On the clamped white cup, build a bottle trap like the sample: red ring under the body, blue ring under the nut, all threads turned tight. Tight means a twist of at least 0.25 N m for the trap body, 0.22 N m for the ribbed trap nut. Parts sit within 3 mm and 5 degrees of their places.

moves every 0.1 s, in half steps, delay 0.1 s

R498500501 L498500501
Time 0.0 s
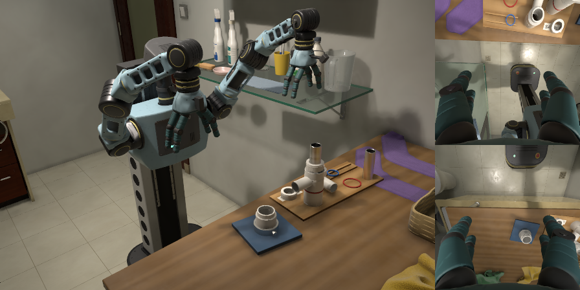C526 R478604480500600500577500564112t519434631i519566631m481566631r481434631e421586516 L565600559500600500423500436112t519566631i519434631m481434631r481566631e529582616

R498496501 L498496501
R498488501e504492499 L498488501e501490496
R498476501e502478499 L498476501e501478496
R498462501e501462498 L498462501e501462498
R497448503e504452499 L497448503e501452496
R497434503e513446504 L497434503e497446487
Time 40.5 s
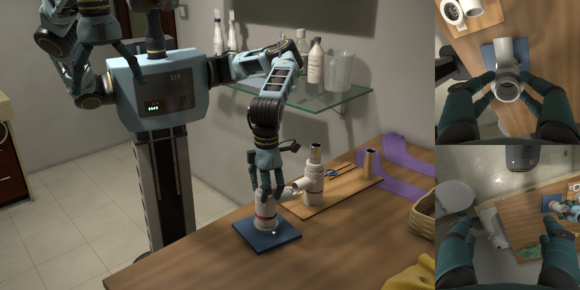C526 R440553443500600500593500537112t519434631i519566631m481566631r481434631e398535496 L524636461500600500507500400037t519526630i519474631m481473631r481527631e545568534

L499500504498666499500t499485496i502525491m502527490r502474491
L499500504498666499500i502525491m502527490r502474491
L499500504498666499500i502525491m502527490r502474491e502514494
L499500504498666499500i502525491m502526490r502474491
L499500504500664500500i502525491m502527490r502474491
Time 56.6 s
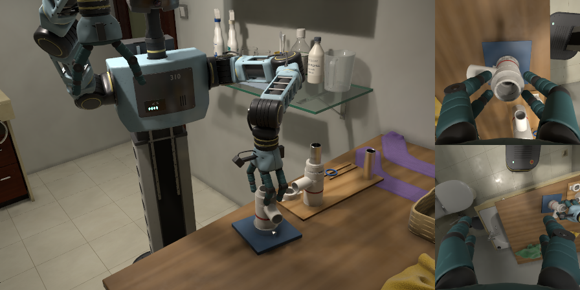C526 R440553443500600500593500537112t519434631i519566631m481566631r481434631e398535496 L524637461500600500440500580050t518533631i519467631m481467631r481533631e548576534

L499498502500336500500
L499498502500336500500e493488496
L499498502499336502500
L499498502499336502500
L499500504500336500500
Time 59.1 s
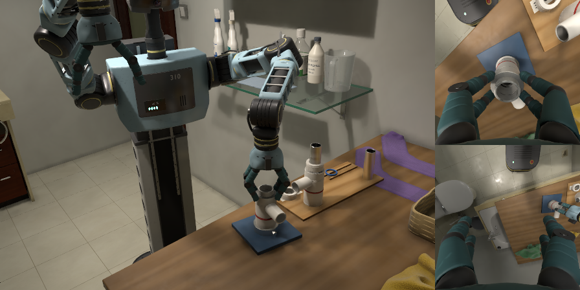C526 R440553443500600500593500537112t519434631i519566631m481566631r481434631e398535496 L524637461499600499600501500037t519526630i519473631m481472631r481527631e544566534

L499498502500534500500t499483495i500529489m500529489r500471489
L499498502501580498500t499484495i500528489r500472490
L499498502501622498500m500528490e499510496
L499498502499646498500
L500498500498656499500
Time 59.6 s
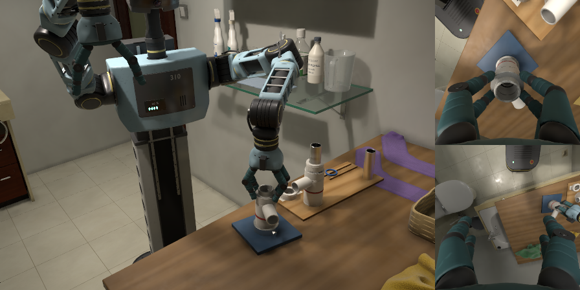C526 R441553443500600500593500537112t519434631i519566631m481566631r481434631e398535496 L524637461500600500588500453037t519526630i519473631m481472631r481527631e545567534

L500498500498660499500
L498498499498662499500i500527490
L498498499499662498500
L498498499499662498500r500473490
L498498499499662498500
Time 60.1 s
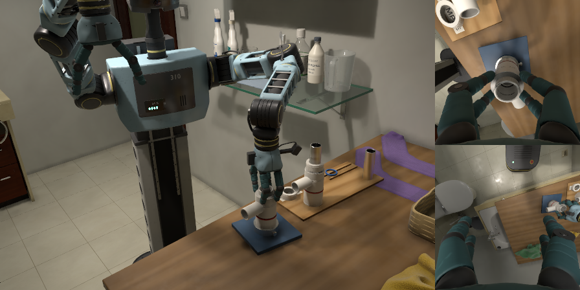C526 R441553443500600500593500537112t519434631i519566631m481566631r481434631e398535496 L524637461500600500503500400037t519526630i519473631m481472631r481527631e546571534

L498498499498662499500e499510496
L496498501498662499500
L496498501498662499500
L496498501498662499500
L496498501498662499500
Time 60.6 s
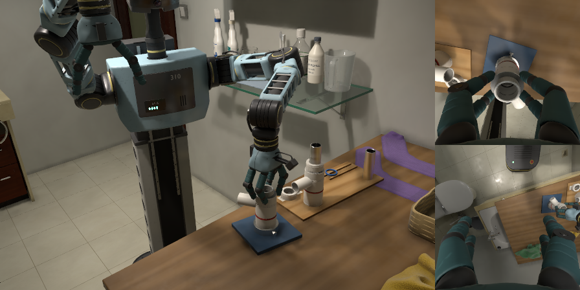C526 R441553443500600500593500537112t519434631i519566631m481566631r481434631e398535496 L524637461500600500414500448037t519526630i519473631m481472631r481527631e547573534

L496498501498660499500
L496498501498644499500
L496498501500622500500
L496498501500594500500
L496498501499568502500
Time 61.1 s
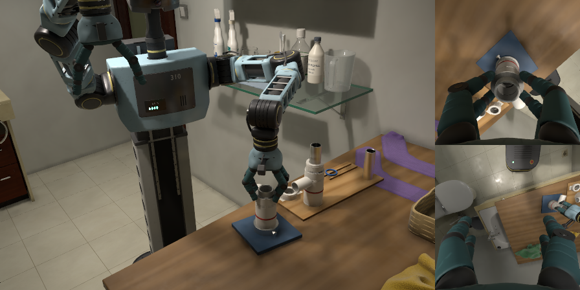C526 R441553443500600500593500537112t519434631i519566631m481566631r481434631e398535496 L524637461500600500406500535037t519526630i519473631m481472631r481527631e547575534

L498498501499544502500
hold
hold
hold
Lt499485495i501527489m501527490r501473490
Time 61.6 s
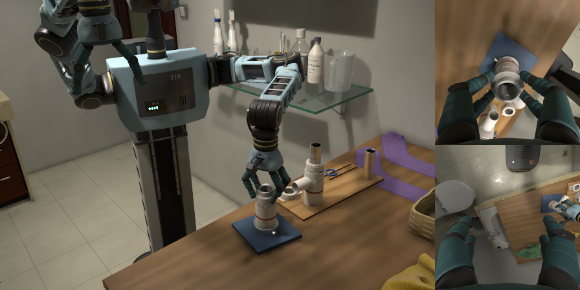C526 R441553443500600500593500537112t519434631i519566631m481566631r481434631e398535496 L524637461500600500415500552037t519526630i519473631m481472631r481527631e547576534

Li501527489m501527490r501473490
Li501527489m501528490r501472490
L495498503498512499500i501527490m501528490r501472490
L497498503498528499500t499484495i501527490m501528490r501472490
L497498503498542499500i501527490m501528490r501472490e498494499
L497498503500548500500i501527490m501528490r501472490
L497498503500542500500i501527490m501528490r501472490
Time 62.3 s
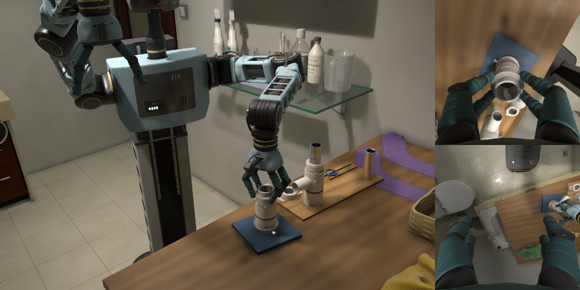C526 R441553443500600500593500537112t519434631i519566631m481566631r481434631e398535496 L524637461500600499422500563037t519526630i519473631m481472631r481527631e548575534

Li501528490m501528490r501472490
Li501528490m501528490r501472490
Li502528490m502528490r502472490
Li502528489m502528490r502472490
Li502528489m502527490r502472490
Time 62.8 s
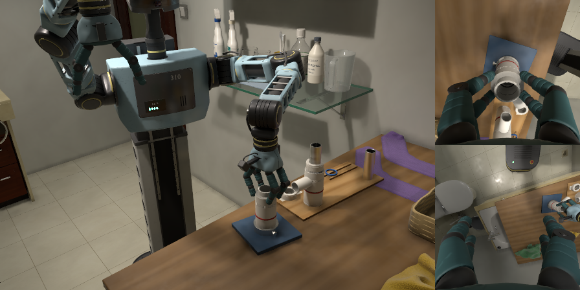C526 R441553443500600500593500537112t519434631i519566631m481566631r481434631e398535496 L524637461500600500432500573039t519527630i519472631m481472631r481528631e548575534

Lt499486496i502525491m502525491r502475491
Lt500494498i501512497m501512497r501488497
Lt500501500i500499500m500499500r500501500
Lt500503500i500498500m500497500r500503500
Lt500504500i500496500m500496500r500504500
L498498501t499508501i500493500m500493500r500507500
Li500493500m500493500
Li500496500m500496500
L499498502t500498500i500502500m500502500r500498500
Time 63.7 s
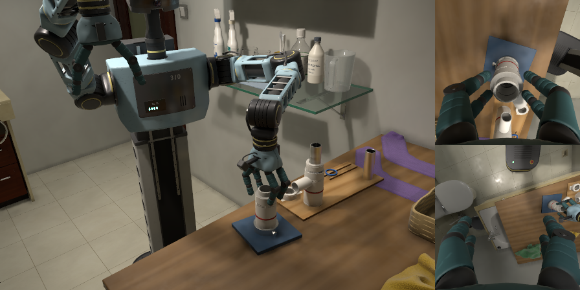C526 R440553443500600500593500537112t519434631i519566631m481566631r481434631e398535496 L524637461500600500433500574055t519535631i519464631m481464631r481535631e548575534

L499482502t500488500i500512500m500512500r500488500
L499458502t500488500i500512500
L501422502500496500500t500496500i500505500m500505500r500496500
L503388503500490500500t500498499i500506499m500507499r500494499
L529376506500484500500t500493499i500511498m500511498r500489498
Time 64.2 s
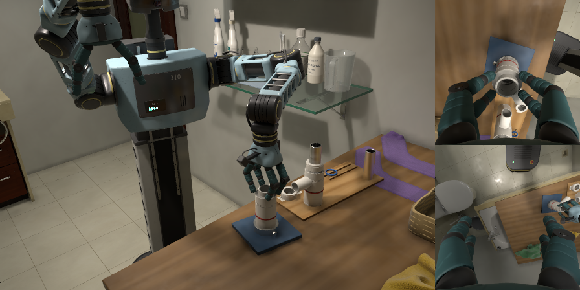C526 R441553443500600500593500537112t519434631i519566631m481566631r481434631e398535496 L524631461500600499432500574036t519526631i519474631m481473631r481526631e547572535

L565382512500480500500t500499500i500501500m500501500r500499500
L607412518500476500500t500496500i500507499m500507499r500494499
L637444522500474500500t500501501i500498501m500499501r500502501
L655474525502472501500m500499501
L663490525502470501500
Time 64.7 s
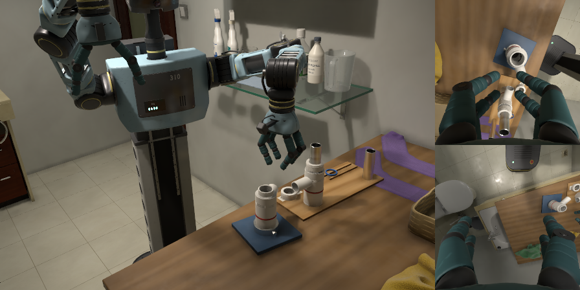C526 R440553443500600500593500537112t519434631i519566631m481566631r481434631e398535496 L539613463499600499423500564026t519522631i519480631m481480630r481521630e551567540

L665498534500470500500
L663500542501468498500
L659500555501468498500
L655500569501466498500
L650502580501466498500
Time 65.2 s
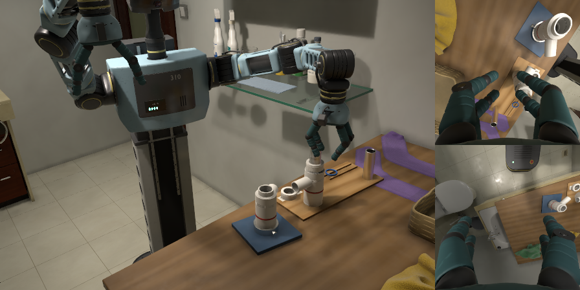C526 R441553443500600500593500537112t519434631i519566631m481566631r481434631e398535496 L573612471499600500411499545029t519522631i519478631m481478631r481522631e556569545

L645504591501466498500e529504544
L636510601501468498500
L625520610501468498500
L608534618501470498500
L593550626501470498500
